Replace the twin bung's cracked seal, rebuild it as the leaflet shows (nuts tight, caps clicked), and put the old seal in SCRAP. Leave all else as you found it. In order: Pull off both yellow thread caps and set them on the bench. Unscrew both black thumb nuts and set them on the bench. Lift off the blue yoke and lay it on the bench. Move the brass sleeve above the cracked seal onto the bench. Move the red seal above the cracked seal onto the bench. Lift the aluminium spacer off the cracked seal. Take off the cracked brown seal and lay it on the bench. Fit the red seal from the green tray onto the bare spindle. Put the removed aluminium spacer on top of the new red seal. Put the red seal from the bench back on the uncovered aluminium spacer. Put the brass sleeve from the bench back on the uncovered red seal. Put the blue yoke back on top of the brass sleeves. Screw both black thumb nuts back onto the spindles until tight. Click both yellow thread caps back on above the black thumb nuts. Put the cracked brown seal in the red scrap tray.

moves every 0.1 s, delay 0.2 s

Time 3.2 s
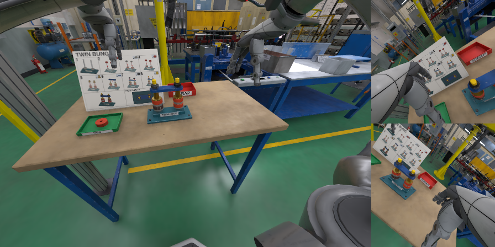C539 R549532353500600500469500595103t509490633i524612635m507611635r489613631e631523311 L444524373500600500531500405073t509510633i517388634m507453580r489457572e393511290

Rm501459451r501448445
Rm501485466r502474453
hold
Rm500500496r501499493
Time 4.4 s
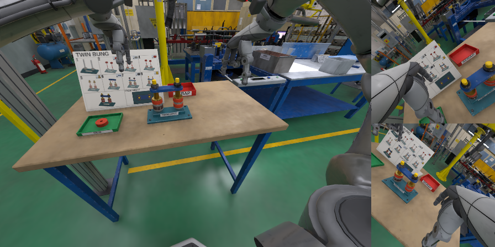C539 R539534360500600499462500593054t511502634i517596635m506547580r489544571e623525322 L452530376499600499511500401054t511498634i516403636m507453580r489457572e395515294

R459506524501492500500t502510493i499491490 L523515507501519499500t502491493i500509491
R460506524501492500500t502510490i500491492 L524515508500518499500t502490490i500509491
R460506524501492501500t502510492i500496496 L523515508500518499500t502490491i500509494
R459506524501492501500t502509495i501496499 L523514508501518499500t502491495i500504497
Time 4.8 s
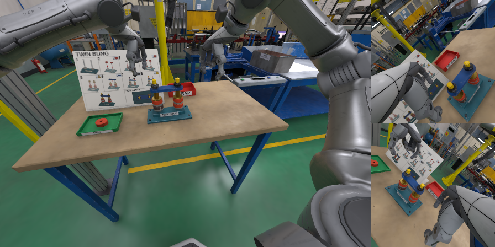C539 R524536370501600499453501588036t513513629i516585626m506547580r489544571e612527332 L461536379500600500486500401038t513487629i517414628m507453580r489457572e397519297

R460507524501492500500t500501501i500499500 L518511505501515499500t500498498i500503499
R460506524501492501500t499499504i501495499m500500498r500500499 L508506502i500502500
R463505522501492501500t499496501i500498500m500499500r499500500
R469504518502494501500t500501497r500500501 L499498498500500500500t500499500
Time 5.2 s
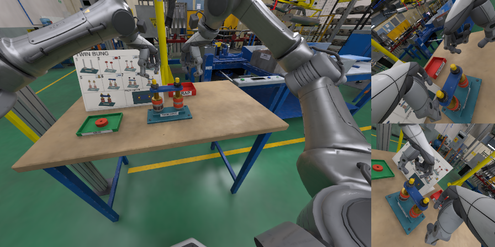C539 R507539380501600499442501581027t515521624i517580624m506547580r489544571e596530341 L470541383500600500463500407026t515479623i517420623m507453580r489457572e401525301

R478503513502496501500t501503497m500500501r500500501 Lt501496500
R490500505
R498499500t501503500
Rt500502499i500497499r500500499 L500499498t500498499i500503499m500500499r500500499
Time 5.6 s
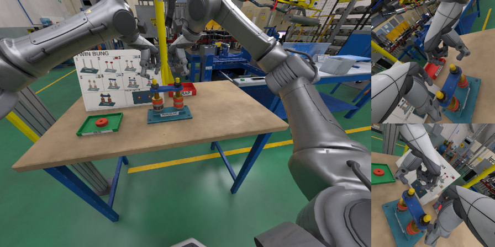C539 R495541388500600500435500576025t515521623i517578624m506547580r489544572e584531347 L470541383500600500463500407024t515478623i517422624m507453580r489457572e402525301

Rt500505499i501494499m500500498r500500497 Lt500499500i500501500m500500499r500500499
Rt500501500i500500501m501500500r500500499 Lm500500501r499500500
Ri500502500m500500501r500500501 Li500499500m500500501r500500501
R499498498m500500501 L499499498i500499500
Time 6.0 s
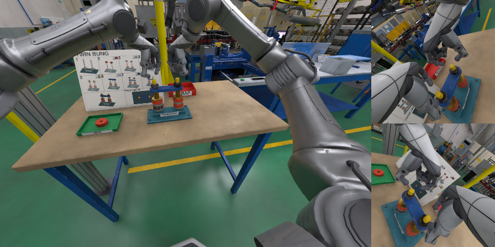C539 R495541388500600500435500576020t515524622i517574623m506547579r489544570e584531347 L470541383500600500463500407022t515476622i517423623m507453580r489457571e401525302

Ri500501500r500500501 L499498497
R499498498
L499499498
hold
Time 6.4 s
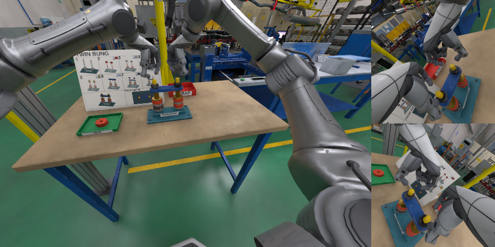C539 R495541388500600500436500576022t515524622i517578623m507547580r489544571e584531347 L470541382500600500463500407022t515476622i517422623m507453581r489457572e401525301

R500500498t500502500i500499500 L499500499t500498500i500501500
R500506498t501505500i501495500 L500507498t501495499i501505500
R500514498 L501515498e497506500
R500518498t501505500i500495500 L501518499t501495500i501505500e496509500
R500517498t501505500i500495500 L500516499t501496500i500505500
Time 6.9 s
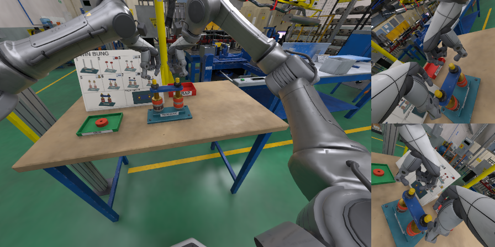C539 R495543388500600500436499576018t516527622i518575624m507547580r489544571e585532347 L470544382500600500463500407018t516474622i518425623m507453581r489457572e401526301

R499510498t501505500i500495500 L500510498t501496500
Rt501505500i501495500 Lt501496500i500505500
Rt501505500i501495500 Lt501496500i501505500
Rt501505500i501495500 Lt501496500i501505500
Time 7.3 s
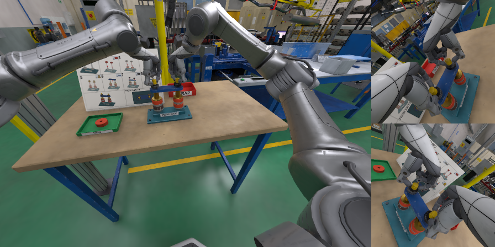C539 R495549387500600500436499577009t517533622i518569624m507547580r489544571e587536346 L470550382500600500463500407010t517468622i518430624m507453581r489457572e399529301

Rt501505500i500499500 Lt501496500i500501500
Rt501507497i501492496m500500499r500500499 Lt501496501i500499500
Rt502516493i503484491m500500497r500500497 Lt500497499i500505498m500500499r500500499
Rt502523489i504477486m500500496 Lt501489496i502514494m500500497r500500497
Rt502523490r500500497 Lt502481491i504522488m500500496
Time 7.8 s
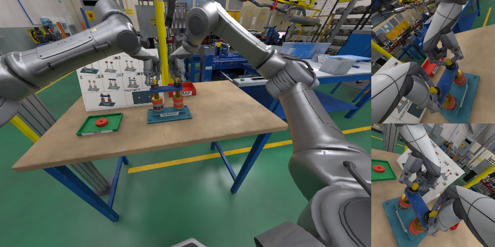C539 R495549387500600500436500576003t517537622i519566624m507547580r489544571e587536347 L470549382500600500463500407005t517464623i518432624m507453581r489457572e399529301

Rt502523490i503479488m500500497r500500497 Lt502478490i505523487r500500497
R499496499t502523490m500500497r500500497 L499497498t502477490i504523487m500500497r500500497
R499495499t502523490m500500497r500500497 L499495498t502478491i504522488m500500497r500500497
R500493499t502523490m500500497r500501497 L499493498t502478491m500500497r500500497
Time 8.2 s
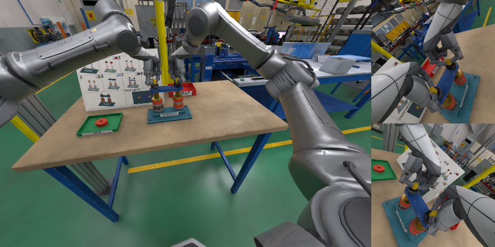C539 R495550387500600500436500577002t518537622i521564623m507547576r489544567e587536346 L470550382500600500463500407002t518463621i519436623m507453577r489457569e399529301

R500491498500500500500t503524490m500500497r500501497 L499492498t502478491m500500497r500500497
R500495498t503523490m500500497r500501497 L500495498t502478491m500500497r500499497
Rt503523490m500500497r500501497 Lt502478491m500500497r500499497
Rt503523490m500501497 Lt502478490m500500497
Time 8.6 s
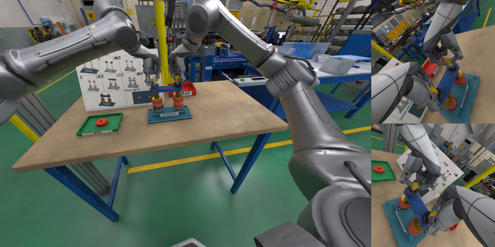C539 R495547387500600500435500576002t518537622i519564623m507547572r489544564e586535347 L470548382500600500463500407002t518463622i519435623m507453573r489457565e399528301

R499499499t503523490r500501499 Lt502478490m500499497r500499498
R499497499t502521491i503481489m500501499r500501499 L499498498t502479492i504520489
R499487498t502518493i503484492 L498488498t501483493i503517491m500499498r500499499
R501478497t501515494i501486493 L496480496t501485495i503515493m500499499r500498499
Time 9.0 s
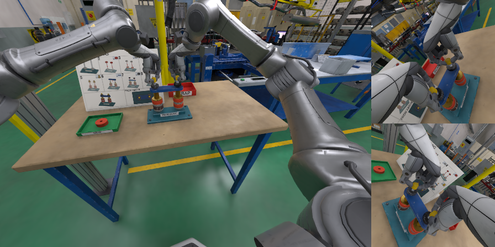C539 R495547387500600500435500576002t518537622i519564623m507548568r489546561e586535347 L470547382500600500463500407002t518463621i519436623m507453569r489455562e399528301

R512487494500503500500t502513495i499488494 L485492489500496500500t501487496i503513494
R525505491500507500500t501512496i499489495 L472513482500491500500t500488496i502512495
R530523489500510500500t502511496i502490496 L465527479500489500500t501489496
R531536489500511500500 L465532478500489500500t500490496i501511495
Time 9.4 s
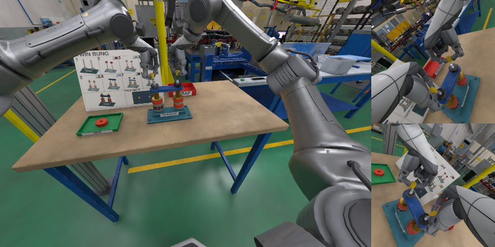C539 R497542387500600500437500577003t518537622i519565623m507548568r489546560e587532346 L467543380500600500465500406003t517463622i519435624m507451568r489453560e398526300

R531542489500511499500i502490496 L466536478500490500500t500490497
R531542488500510499500t501510497 L468538479499490500500t500490497
R531543488499511500500i501491496 L470541481499489500500t500491497i502510495e475522480
R531543489499511500500t501509497 L474543483499490500500t500491497e479520481
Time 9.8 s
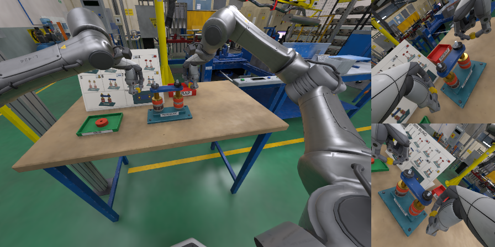C539 R511556383500600501450499587003t518537622i519565624m507548568r489546560e602537340 L453557372500600501481501402004t517463622i518435624m507451568r489453560e383534290

R528543490500510499500 L478545486499491500500t500491497
R524543492500508499500 L482545489500492500500t500491497i502510496
R515538495499505500500 L489539493500495501500t500491497
R506532497 L496531496t500491497
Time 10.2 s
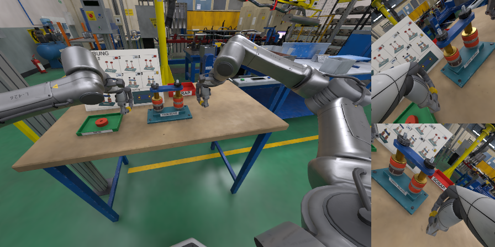C539 R524575378500600501464499593003t517537622i519565624m507548568r489546560e616543332 L441575365500600500496500400004t517463622i519435624m507451568r489453560e372543282

R501522498 L499522499t500491497
R499514499 L500514499t500491497
R499506499 L500507499t500491497
Lt500491497
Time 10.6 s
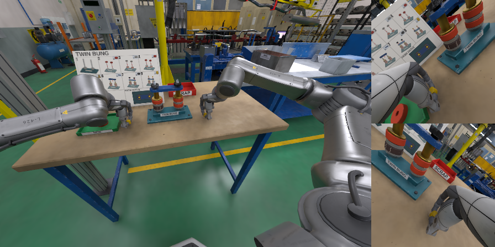C539 R528590377500600500468500595003t517537622i519565624m507548568r489546560e620548329 L438590363500600500500500400004t517463622i519435624m507451568r489453560e370552279

Lt500491497i501509496
Lt500491497
Rt501507498i501493497 Lt500492498i501507497
R500498499t500503499i500497499 L499499498t500497499i501503499
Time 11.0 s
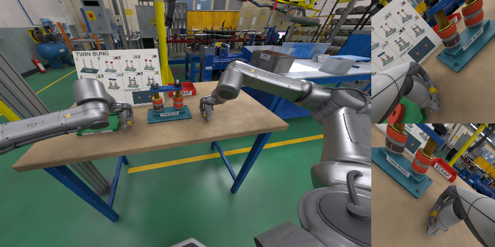C539 R528591377500600500468500595003t517537622i519565624m507548568r489546560e620549329 L438591363500600500500500400004t517464622i519435623m507451568r489453560e370553280

Rt500499500i500501500 Lt500501500i501500500
R500498499 L500499499i500499500
Ri500501500
R499498499t500499500 Lt500500499i500499500
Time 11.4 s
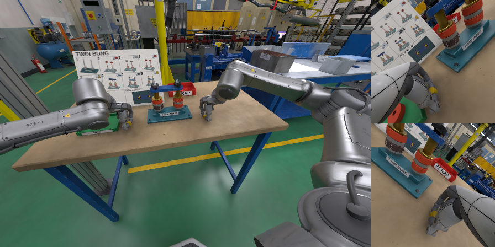C539 R528591377500600500468500595005t517536622i519566624m507548568r489546560e620549329 L438591363500600500500500400005t517465622i519435624m507451568r489453560e370553279

Rt500498500i500502500 Lt500502500i500497500
Rt499493500i499506500m500499503r500499503 Lt499507500i499492500m500501503r500501503
R500498499t499492500i499507500m500499506r500498506 L499498499t499508500i498490500m500501506r500501505
R500494499t499494500m500500506r500497507 L499493499t499505500i498491500m500500506r500501506
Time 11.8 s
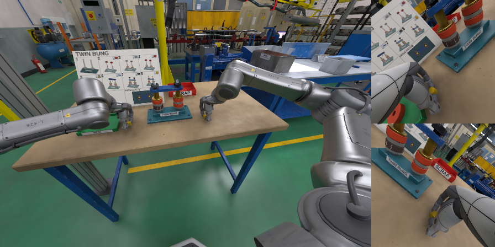C539 R528591377500600500468500595008t517534622i519568624m507548568r489546560e620548329 L438591363500600500500500400008t517467622i519432623m507451568r489453560e370553280

R500488499m500500507r500498507 L500488499i499497500m500500507r500501506
R500479498m500500506r500499505 L500480499i500501500m500500506r500501505
R499473498m500499505 L500473499i500503500m500501505r500502504
R500472499m500500503r500500502 L499470499m500501503r500502503
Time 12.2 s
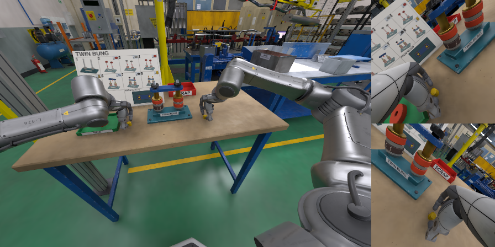C539 R528588377500600500468500595017t516527622i518574624m507547576r489543568e620546329 L438588363500600500500500400019t516473622i517423624m507452576r489455568e371550280

R500474499 L500474498i500501500
R499483499 L500483499m500500501
R499493499
hold
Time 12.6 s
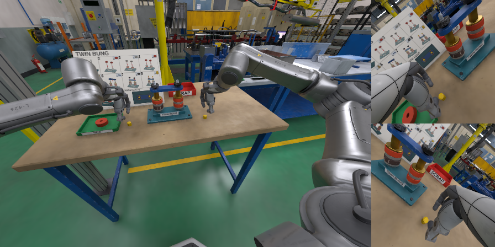C539 R528577377500600500468500595017t516527622i518575624m507547580r489543571e619543330 L438577363500600500500500400017t516473622i517426624m507453580r489457571e371545280

hold
hold
hold
hold
L501499499
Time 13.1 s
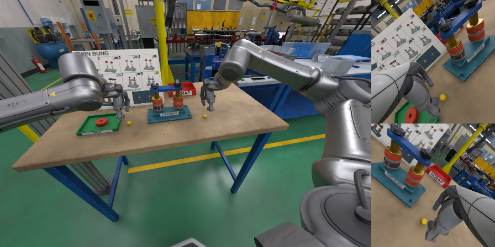C539 R528576377500600500468500595017t516527622i518575624m507547580r489543571e619542330 L438576363500600500500500400017t516473622i517426624m507453580r489457571e371544280

hold
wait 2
L499499498t500501501i500499501
Lt499506506i499492507
Lt496518512i498478512
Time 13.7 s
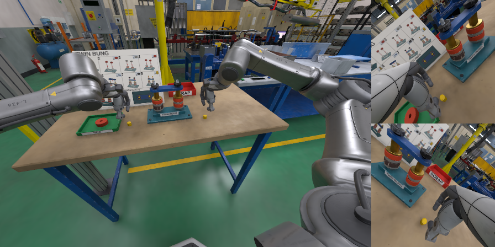C539 R528576377500600500468500595017t516527622i518575624m507547580r489543571e619542330 L439576363500600500500500400017t516473622i517425624m507453580r489457571e371544280

Lt494530511i499469510
Lt495530505i501475504
Lt497520499i501485498
L500499499
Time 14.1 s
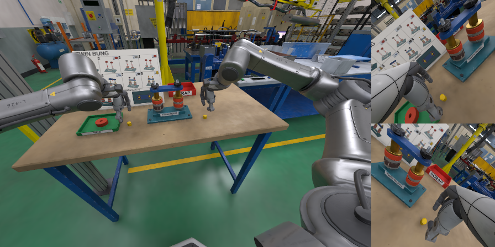C539 R528576377500600500468500595017t516527622i518575624m507547580r489543571e619542330 L438576363500600500500500400055t511496635i515397636m507453580r489457571e371544280

hold
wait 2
Rt499496504i499506505
Rt497485511i498519511
Rt494472512i498527511
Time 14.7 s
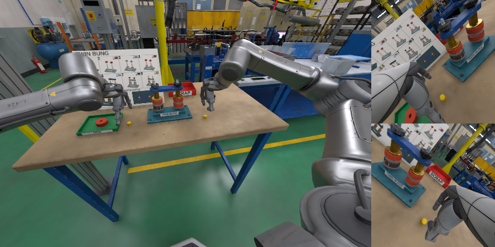C539 R528576377500600500468500595017t516527622i518575624m507547580r489543571e619542330 L439576363500600500500500400073t509510633i516388634m507453580r489457571e371544280

Rt494468506i500528504
Ri501518499
hold
hold
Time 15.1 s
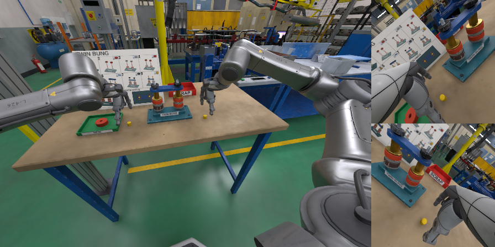C539 R528576377500600500468500595064t510496635i516606635m507547580r489543571e619542330 L439576363500600500500500400073t509510633i516388634m507453580r489457571e371544280

Ri500501500
hold
hold
hold
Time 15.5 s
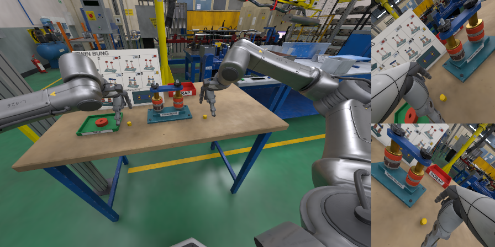C539 R528576377500600500468500595073t509490633i516612634m507547580r489543571e619542330 L439576363500600500500500400073t509510633i516388634m507453580r489457571e371544280

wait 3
R498490502500498500500t501505500i500494501 L505490502500502499500t501495500i500508501
R495480506500496500500t501508501i500490501 L510481505500504499500t501492501i500511502e508488508
R494473510500495500500t502510501i500489501 L514475507500505500500t502489501i500513501
R493471511501494500500t502510500i500490500 L515473508500506500500t502490500i500511500
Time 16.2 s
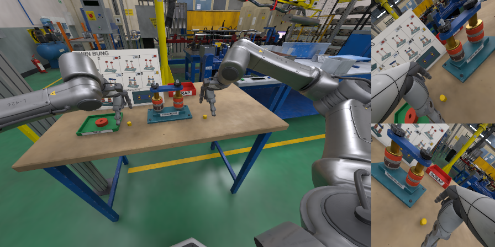C539 R528574378500600500467500594071t509491633i516610635m507547580r489543571e619542330 L439575363500600500499500400071t509509633i516390635m507453580r489457571e372544281

R491469511501493500500t502510500i500490500 L517470509500507500500t502489500i500510500
R488467511500493500500t502510500i500489500 L518468509501508500500t502490500i500510500
R485467509500493500500t502509500i500489500 L518468509501508500500t502490500i500510500
R480469508501492500500t502510500i500496500 L518468509500507500500t502490500i500504500
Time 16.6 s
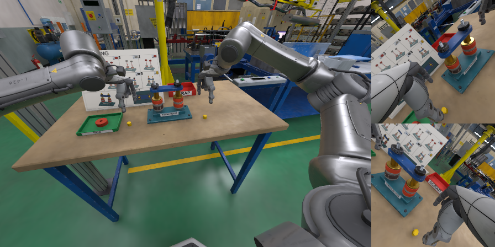C539 R525562383500600500459500591051t511505634i516596636m507547580r489543571e614539333 L446563367500600499490499401049t511495634i516406635m507453580r489457571e377537286

R475473506501492500500t501503500i500496500 L518467510500507500500t501497500i500504500
R472477503500493500500t501503500i500497500 L518468510501507500500t500498500
R468480501500493500500 L521473511501508499500t500499500
R467483499501493500500 L524479512501508499500
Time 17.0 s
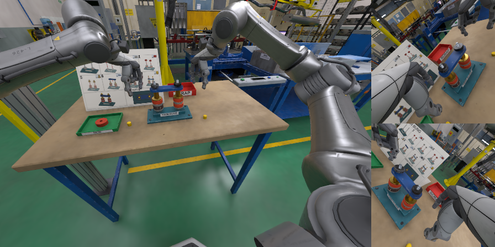C539 R515548387500600500447500585036t513515634i516586636m507547580r489543571e600534340 L455548373500600499477499403034t513484634i516414636m507453580r489457571e388527293

R469490498501493500500t501502500 L523490513501507500500t500501500i500502500
R472498498501494501500t500499500i500497500 L521500512501506500500t500496500i501507499m500500499r500500499e519498512
R477506498501495501500t500506500i501491499m500500498r500501499 L517510509500504500500t500501500i500501500m500500501r500499500
R483511498t500501500i499500500m500499500r500501500 L512517506500503500500t500498500m500500501
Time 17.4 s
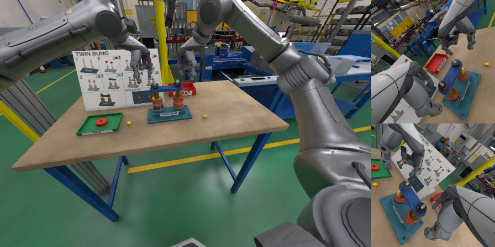C539 R501543387501600500438501579033t513517634i516584636m507547580r489543571e589532345 L465541379500600500466500406033t513484634i516417636m507453580r489457571e397524299

R491515498500499500500t500501500i499503500m500500501 L507519502i499496500m500500501r500500501
R497515499i499505500m500500501r500500501 L501517500t500499500
R499509499 L499509498i500499500
L500502498
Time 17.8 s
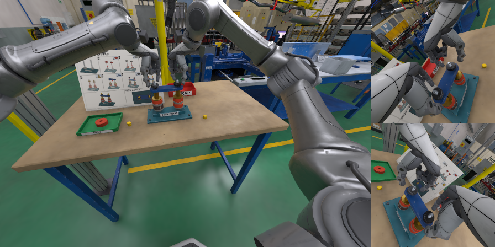C539 R495548387500600500436500577029t513518634i516582635m507547580r489544571e587534346 L470548381500600499463499407031t513482634i516417636m507453581r489456571e399527301

R500499498
hold
R500499495 L497499497
R501499479 L483500487
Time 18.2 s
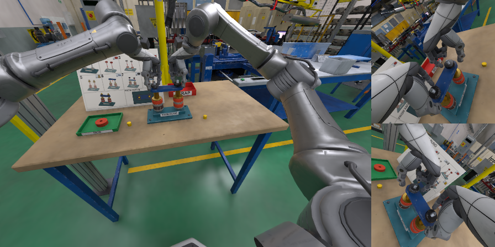C539 R495550387500600500436500577031t513518634i516583635m507547580r489544571e587535346 L470550381500600500463500407031t513482634i516416635m507453581r489457572e399529301

R503499464 L471499478
R505498467 L475498477
R509498481i501489500 L489498481500500500500i501509500
R514499500i500494500 L508499488i501505500
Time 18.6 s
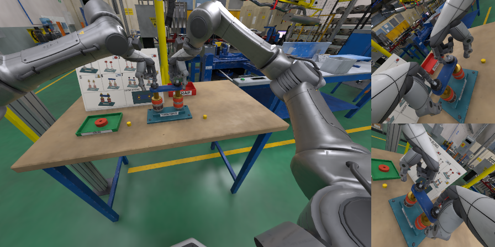C539 R496550379500600500436499577036t513518634i515593635m507547580r489544571e590535345 L464550377500600500463500407035t513482634i516409636m507453581r489457572e392530296

R516500515i500499500 L521500495i500501500
R513500525 L529501501
R510501531i498509501 L532501506i500491501
R503503527i497517502 L524502513i500485501
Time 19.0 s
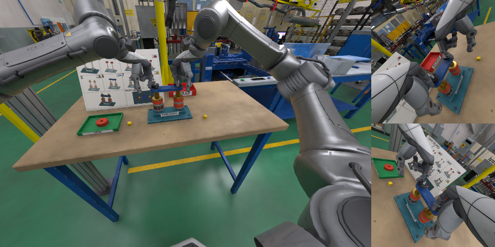C539 R501550378500600500435500576027t513518634i518575635m507547580r489544571e595535344 L465550372500600501464501407027t513482634i516424635m507453581r489457572e390530296

R493503518i496524503 L509502516i499484501
R484501499i498521501 L491500509i500496500
R482497481i500502500 L478497501i500502500
R487496471i501495500 L472497495e484500490
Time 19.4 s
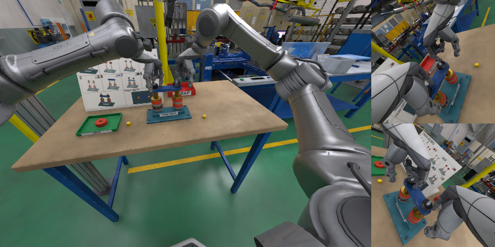C539 R502551387500600499436501576031t513518634i516584635m507547580r489544571e592536344 L473551376499600499463499407032t513482634i516414635m507453581r489457572e397529300

R493498471i501492500 L471498492i499509500
R499499475i502484500 L478499487i499516500
R507498483i501481500 L491499484i501516500
R514498500i501488500 L508498488i501508499
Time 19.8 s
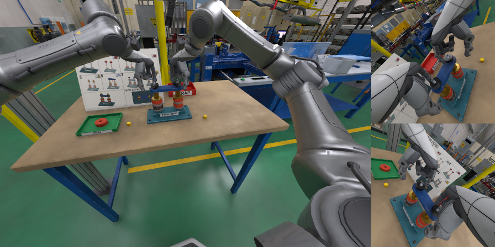C539 R497550378500600500436500577038t513518634i515597635m507547580r489544571e591535344 L463550376500600500463500407036t513482634i515406635m507453581r489457572e391530296

R516500515i500499500e506508499 L521499495i500499500
R513501525i500504500 L528500502i500496500
R509501529500500500500i498510501 L530501506i500489502
R502503527i497518502 L522503512i500484502
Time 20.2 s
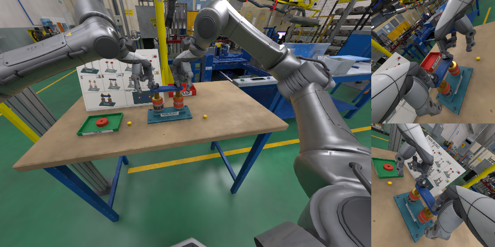C539 R501550378500600500435500576026t513518634i518574635m507547580r489544571e595536344 L465550372500600501463500407026t513482634i516426634m507453581r489457572e390530296

R493503518i497524503 L509502515i499483502
R484502499i498521501 L491500509i500496500
R482497481i500502500 L478497502i500502500
R487496471i501495500 L472497495i500504500
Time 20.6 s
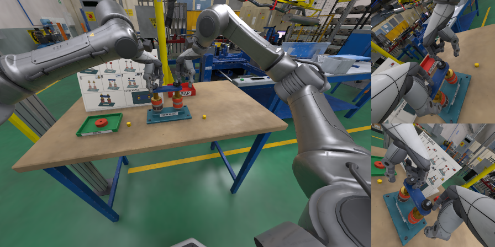C539 R502551388499600499435500576032t513518634i516584635m507547580r489544571e592537344 L473551376499600499463499407032t513482634i517414636m507453581r489457572e397529300

R493498470i501492500 L471498491i499509499
R499498475i502485500 L478499487i499516499
R507498484i501482500 L491498484i501517499
R514499500 L508498488i501508499
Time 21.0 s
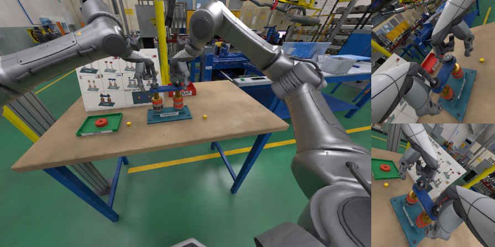C539 R497551378500600500435499576038t513518634i516597635m507547580r489544571e591535344 L464551376500600500463500407037t513482634i515405635m507453581r489457572e391530296

R515500515i500499500 L521500495i500499500
R512500525i499503500 L527501502i500496501
R509500530i498511501 L530501506i500489502
R503502527i497519503 L523502512i500484503
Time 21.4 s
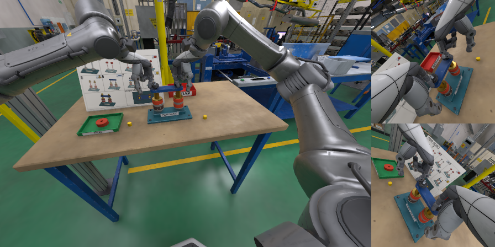C539 R502550379500600500435500576025t513518634i519571634m507547580r489544571e595536344 L466550372500600500463500407025t513482634i516428633m507453581r489457572e392530298

R493503518i496525503 L509502515i499483502
R484502499i497522502 L491500510i500497500
R482497481i500503500 L477497502i500502500
R487496471i501495500 L472496495i500504500e483501489
